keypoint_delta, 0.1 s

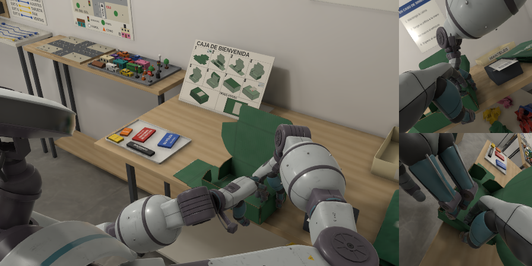R 228 866 984, 30 94 -18, -69 35 64, 14, tips 22 43 152, 29 77 154, 6 78 154. L 150 816 905, 39 86 33, -55 51 -66, 70, tips 22 -13 153, 30 -103 155, 6 -103 154. Base. Camera 898, -1 52 85, 100 1 0

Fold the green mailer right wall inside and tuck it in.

R500500500490505509510496491t502518493i500485495m501491497 L500500500498503497503498503t500500500i500500500m500500500 B500500500
